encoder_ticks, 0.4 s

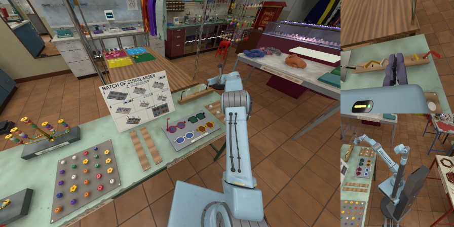R joints -9 60 -26 51 76 60 72, 870 112 164, 65 62 -45, 69 -72 1, 3. Torso joints 450. Base. Head 15 46. Camera 18 205 613, 67 18 -72, 26 -97 0
1946,2732,1758,2623,2912,2734,2871,3,450,0,0,2048,2217,2571

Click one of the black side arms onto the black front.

1900,2593,1779,2918,2988,2714,2687,0,450,0,0,2048,2215,2571
